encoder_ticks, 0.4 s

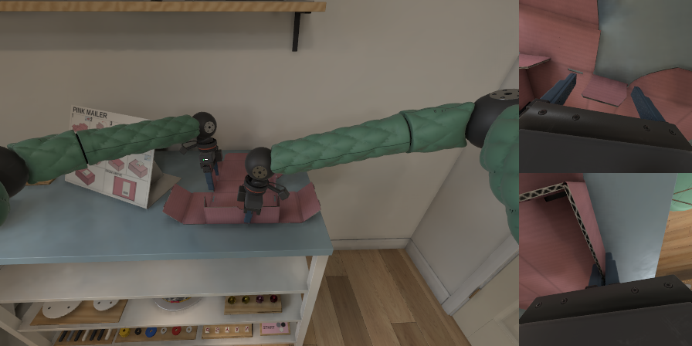R joints 98 31 -111 115 90 -60 -7, 660 18 28, 1 20 -98, -100 2 -1, 3. L joints 86 36 -93 87 95 -87 -40, 848 148 40, -15 -7 -99, 99 -2 -14, 100. Torso joints 609. Base. Head -2 35. Camera 152 -2 565, 81 -3 -58, -3 -100 0
3161,2400,790,3351,3070,1361,1971,3,3023,2453,995,3037,3132,1063,1593,100,609,0,0,2048,2026,2447

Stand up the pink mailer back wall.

3155,2399,787,3347,3069,1364,1970,0,3025,2456,991,3044,3132,1068,1596,100,607,0,0,2048,2026,2447
